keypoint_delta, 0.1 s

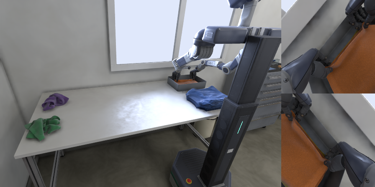R 620 640 1655, 3 100 -5, -61 6 79, 2, tips 15 37 124, 22 54 126, 8 54 126, -12 47 122, -27 49 109. L 427 638 1591, 0 100 -5, -1 -5 -100, 1, tips 16 -35 124, 21 -52 126, 4 -51 127, -13 -48 122, -27 -49 109. Base. Camera 1491, 2 46 89, 100 -4 0

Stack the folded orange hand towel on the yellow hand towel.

R500503501498501505503500498t506542476i497475487m497485492r500499499l499500500 L499503501500501505500500496t506456475i497528485m501517490r500500500l500499500 B500500500
